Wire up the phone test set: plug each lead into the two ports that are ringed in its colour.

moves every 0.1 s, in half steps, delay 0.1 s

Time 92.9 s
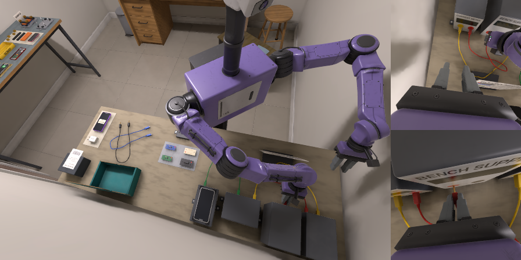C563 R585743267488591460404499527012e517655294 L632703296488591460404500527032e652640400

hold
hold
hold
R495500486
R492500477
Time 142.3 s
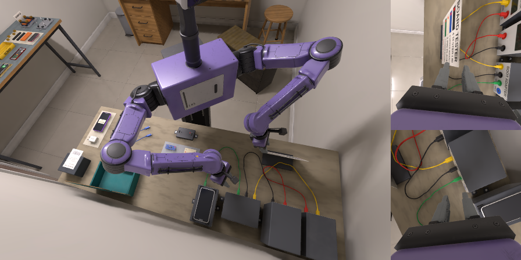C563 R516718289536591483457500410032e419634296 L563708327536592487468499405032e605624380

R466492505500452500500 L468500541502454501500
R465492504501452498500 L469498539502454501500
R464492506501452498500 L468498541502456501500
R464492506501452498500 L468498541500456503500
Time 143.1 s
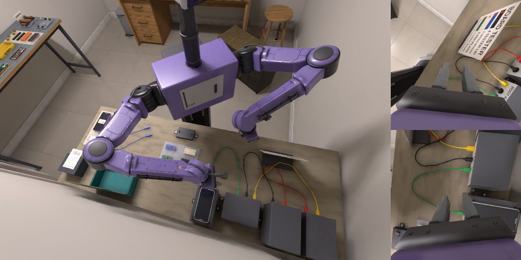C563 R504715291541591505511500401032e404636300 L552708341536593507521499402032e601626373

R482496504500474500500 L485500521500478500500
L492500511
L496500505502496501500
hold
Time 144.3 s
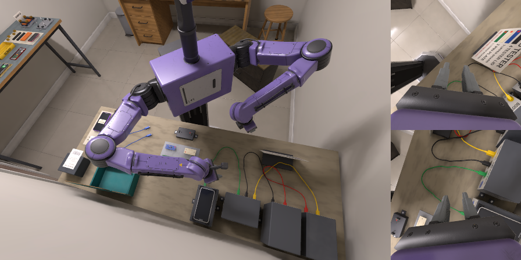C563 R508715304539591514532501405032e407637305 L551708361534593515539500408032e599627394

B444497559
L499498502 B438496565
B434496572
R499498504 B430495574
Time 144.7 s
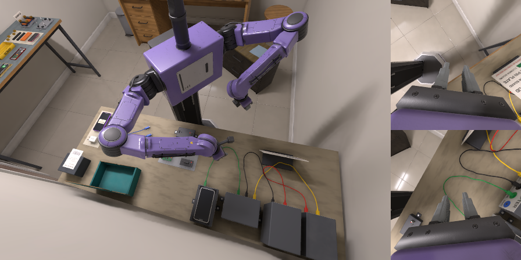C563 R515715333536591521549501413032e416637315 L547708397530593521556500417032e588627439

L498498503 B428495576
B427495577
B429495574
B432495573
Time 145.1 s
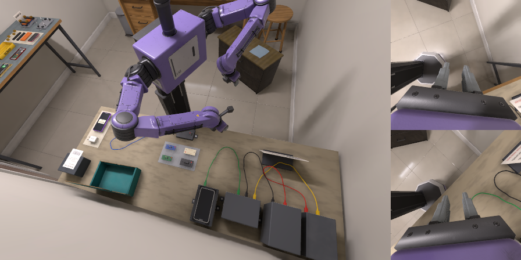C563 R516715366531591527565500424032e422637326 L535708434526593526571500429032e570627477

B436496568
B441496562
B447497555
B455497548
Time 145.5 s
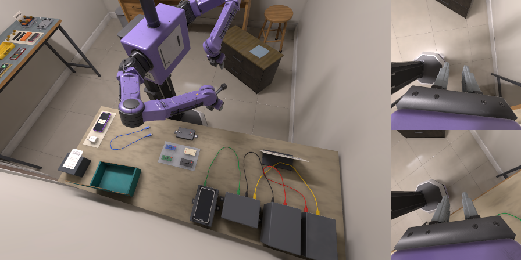C563 R510715399525591533580500439032e428637342 L514708470520593531584500446032e535627525

R501502496 B464498537
B473498528
L505502494 B483499516
R502502494
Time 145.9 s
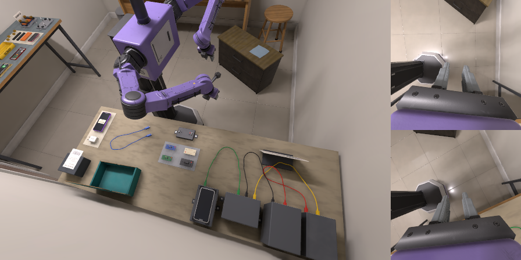C563 R506715412522591535584500446032e429637348 L503708483517593532588500453032e521627538

B499499497
B501499490
B500499482
B500499474
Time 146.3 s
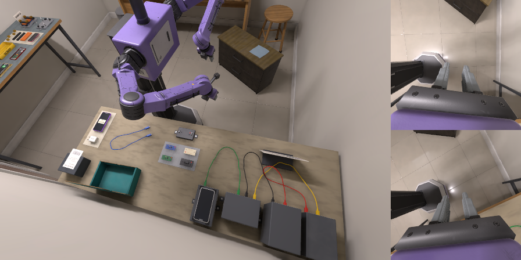C563 R504715410522591535583501445032e426637349 L503708481518593532588500452032e520627538

R496498499 L496498499 B500499465
B500499456
B500499448
B500499441
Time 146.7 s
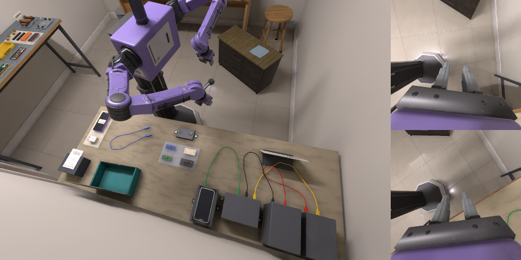C563 R494715399527591531576500435032e408637348 L502708469522593530581500441032e527627522

B500499435
B499499430
R497500500 B499499426
L498500499 B499499421
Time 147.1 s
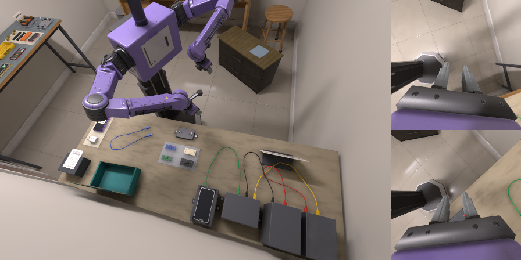C563 R480715385532591526563501423032e389637349 L500708453526593526569500428032e532627505

R498500499 B500499417
B500499415
B500499414
B499499414
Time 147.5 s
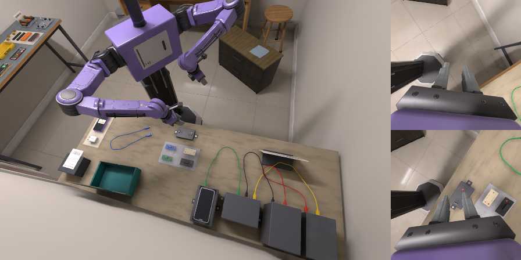C563 R455715371537591518543501410032e360637358 L491708432532593519550500414032e535627475

B499499413
B499499414
B499499415
B499499419
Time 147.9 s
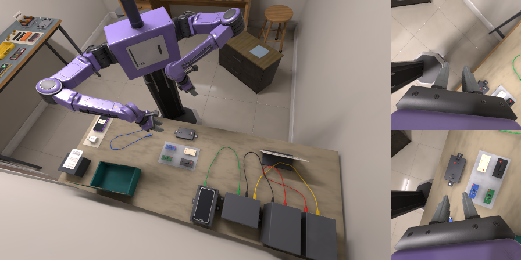C563 R428715364540591508520500402032e331637374 L477708414535593510527500404032e530627445

B499499422
B499498427
B499498432
B499498438
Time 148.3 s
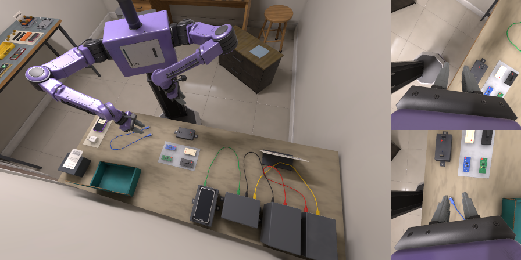C563 R399715363541591498495500400032e306637400 L459708400537593501503500400032e517627413

B499498444
L502500501 B499498451
B498498459
B498498467
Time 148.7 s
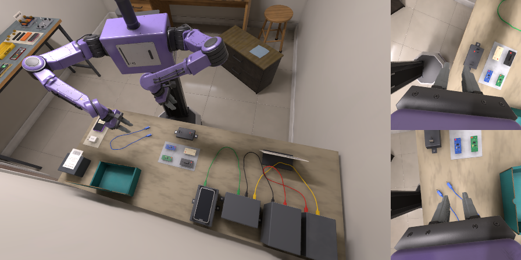C563 R382715366541591492481501402032e296637416 L447708393537593496489500401032e506627399

B499498474
R503500500 B499498482
R504500498 L503500500 B499498492
hold
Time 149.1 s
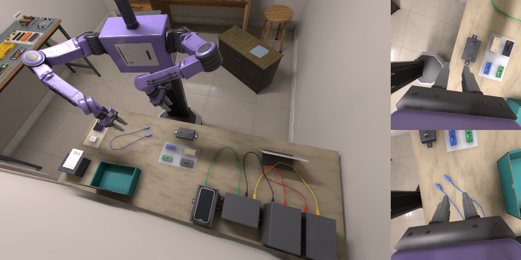C563 R376715367540591490475500403032e292637422 L443708392536593494483500401032e502627394

hold
hold
hold
hold
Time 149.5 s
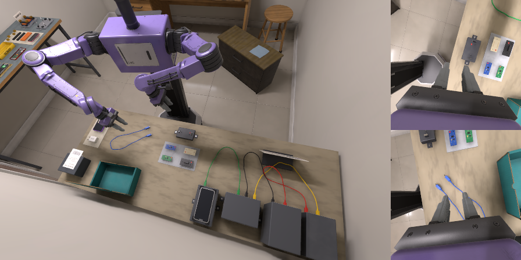C563 R377715368540591490475500403032e293637422 L443708392536593494483500401032e502627394

hold
hold
R500502493500492500500 L501502506500494500500 B500500500
R502504484500482500500 L501504513500486500500
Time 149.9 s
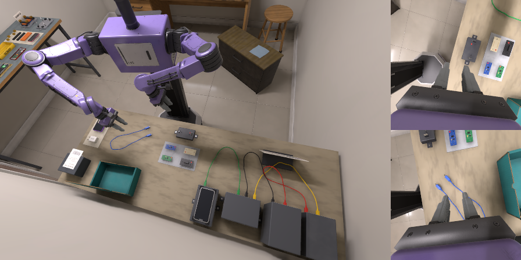C563 R377715367540591491476500403032e293637422 L443708392536593494484500401032e502628394

R503508475500470500500 L500508517500476500500
R507510470500460500500 L497512518500470500500
R517516473500456500500 L497516515500466500500
R528520481498454499500 L497520510501464498500
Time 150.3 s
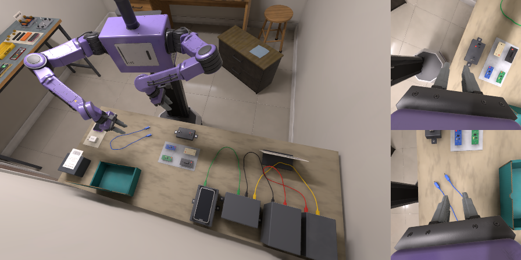C563 R378717363541591499497501400032e297639417 L443710395537593500500500400032e502630393

R552534500498452499500 L498522503500462497500
R570548519500454497500 L496524495501462496500
R573572528500460497500 L493526485502464494500
R562588527501470498500 L494526478502468494500
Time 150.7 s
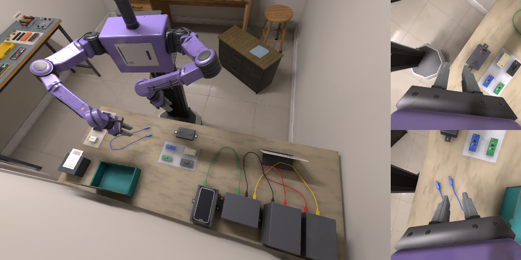C563 R388724364541591510524500403032e305644408 L442714395538592509522500402032e500635391

R539586518500482500500 L494524478502474494500
R517570510 L494518481501482496500
R505542504
R499520502498500499500 L498504496
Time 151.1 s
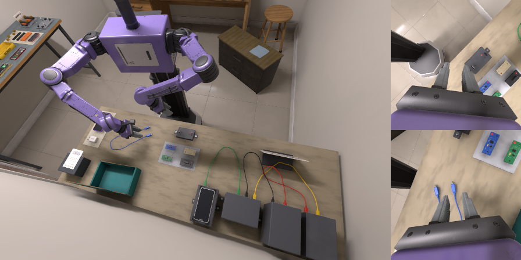C563 R393737366540591514532501405032e310650405 L441717391540591514534500406032e498637389

hold
L500500500500500500500
hold
R502502501 L500500500
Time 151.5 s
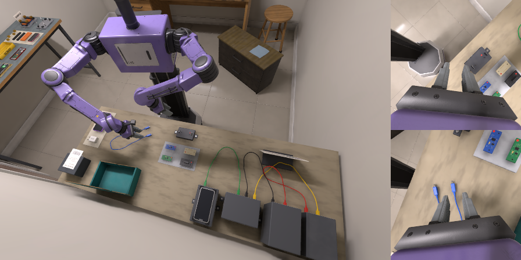C563 R393738367540591513532500405032e311651405 L441717391540591515534500406032e498638389

R508514506
R515530513500498500500
R523544516
R524552518500498500500
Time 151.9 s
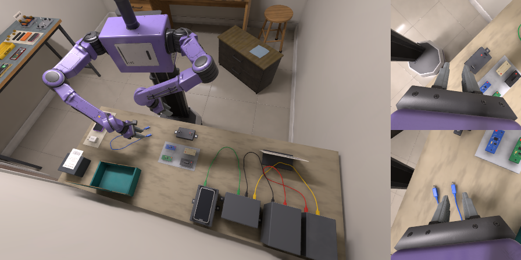C563 R394741368540591514532500405032e311652404 L441717391540591514534500406032e498638389

R525550513
R523546512
R517536507
R509528504
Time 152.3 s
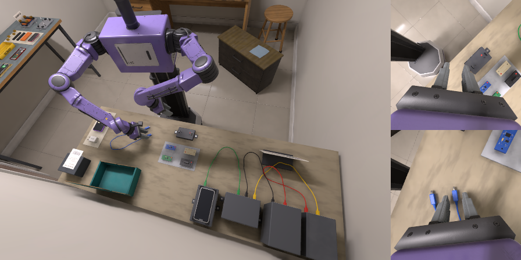C563 R399750370540591514533500406032e316658402 L441717391540591515534500406032e498638389

R503516502
hold
hold
R500502500500500500468
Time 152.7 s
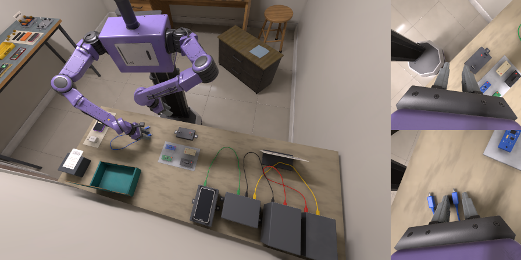C563 R399752370540591514533500406032e317659402 L441717391540591514534500406032e498638389

hold
hold
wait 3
R501480498
R497456493
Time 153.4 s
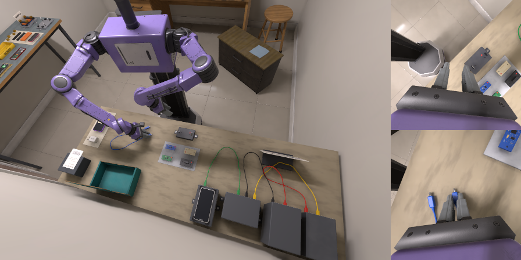C563 R399752371540591514533500406012e317659402 L441717391540591514534500406032e498638389

R483436473
R463434449 L497500500
R443450422501500498500 L477508498
R431470404 L453518493500498500500
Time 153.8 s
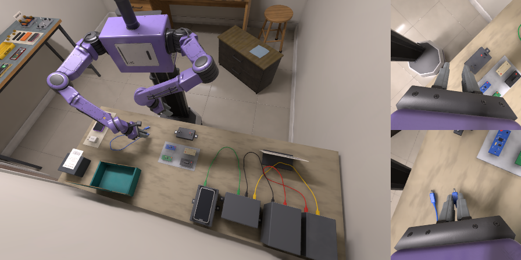C563 R396742365540591513533500405012e314654403 L441717391540591514534500406032e497638388

R426488395501502498500 L422532485
R422492392501502498500 L399542479500496500500
R426494395500502497500 L385548479
R430492403 L378550481500496500500
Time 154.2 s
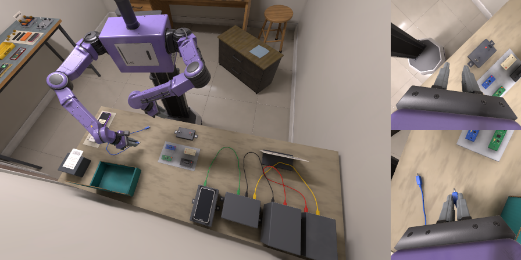C563 R385739350541590514532500405012e315656402 L430722389540590515535500406032e487642385

R443494422 L377550483
R459494441 L376550480499496502500
R477498466500500500500 L381548481
L388546481
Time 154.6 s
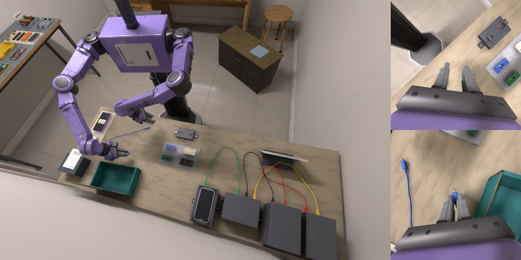C563 R374738335542589514532500405012e321659400 L410730386540590516537500407032e465650382

L407538485499498502500
L429528489
R502498501 L459516492
hold
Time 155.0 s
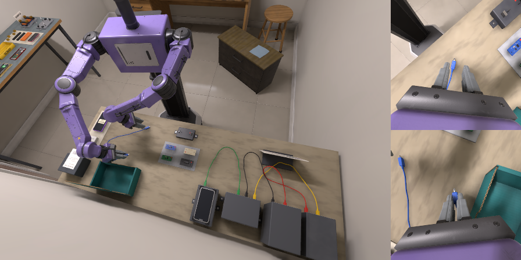C563 R373738333542589514532500405012e323659399 L393737383540590517539500408032e448656386

hold
L500500500
hold
L499502502
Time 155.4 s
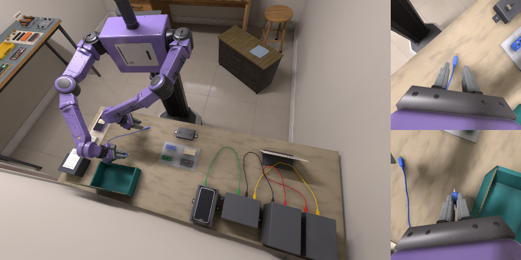C563 R373738333542589514532500405012e323659399 L390738382539590517539500408032e446657387

L503516502499502502500
L508532503499504502500
L513548507499506502500
L516552509500506500500
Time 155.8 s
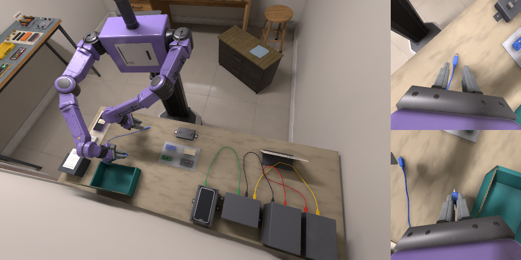C563 R373738333542589514532500405012e323659399 L391740383539591516538500407032e446659387

L519552508
L519544508
L515536506
L509526504
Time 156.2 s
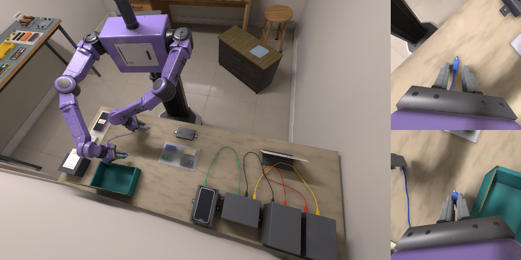C563 R373738333542589514532500405012e323659399 L393749384539591515535500406032e447663387

L504516501
hold
hold
L500504500500502500500
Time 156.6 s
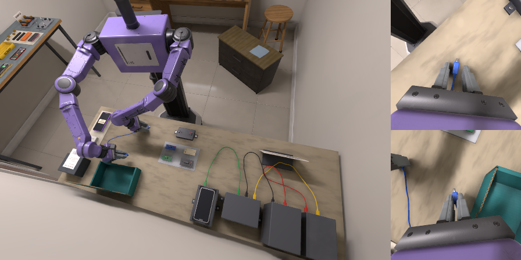C563 R373738333542589514532500405012e323659399 L395752384539591515536500407032e448665387

L500504500500502500468
hold
hold
hold
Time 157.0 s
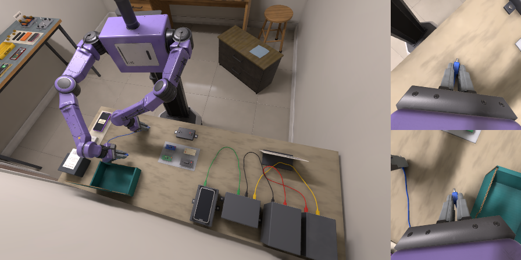C563 R373738333542589514532500405012e323659399 L395752384539591515535500406012e448665387

hold
hold
R502480501500506500500 L502480501
R503462502501514498500 L506454499500502500500
R510448507501524498500 L514416491500510500500
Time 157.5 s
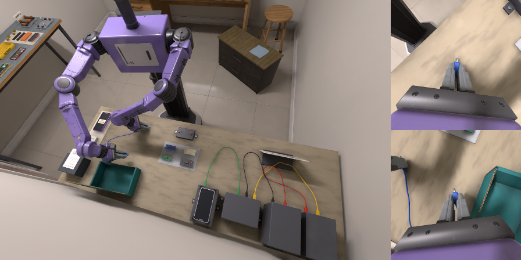C563 R373737333543589513530500405012e322659399 L395751384539591514535500406012e448665387

R515450513501534498500 L526394484500520500500
R521452515500540500500 L540392475500532500500
R521456515500544500500 L549404469500540500500
R524458515500544500500 L556422464501544498500
